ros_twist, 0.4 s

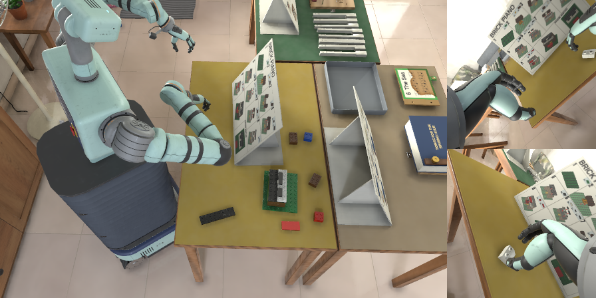R 383 -17 836, 0 -1 -100, 100 -7 0, 45, tips 13 11 104, 18 68 105, 4 69 105. L 447 202 959, 0 0 -100, -82 57 0, 39, tips 12 -13 104, 18 -65 105, 3 -65 105. Base. Camera -3 -830 2014, 27 44 -86, 85 -53 0

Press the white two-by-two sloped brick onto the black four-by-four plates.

right_twist: {linear: {x: 0.002, y: -0.012, z: -0.034}, angular: {x: 0.02, y: -0.01, z: -0.07}}
right_gripper: {position: 0.045}
right_thumb: {thumb_x: 0.000, thumb_y: 0.000, thumb_z: 0.000}
right_index: {index_x: 0.000, index_y: 0.000, index_z: 0.000}
right_middle: {middle_x: 0.000, middle_y: 0.000, middle_z: 0.000}
left_twist: {linear: {x: 0.000, y: 0.000, z: 0.000}, angular: {x: 0.00, y: 0.00, z: 0.00}}
left_gripper: {position: 0.039}
left_thumb: {thumb_x: 0.000, thumb_y: 0.000, thumb_z: 0.000}
left_index: {index_x: 0.000, index_y: 0.000, index_z: 0.000}
left_middle: {middle_x: 0.000, middle_y: 0.000, middle_z: 0.000}
cmd_vel: {linear: {x: 0.000, y: 0.000}, angular: {z: 0.000}}
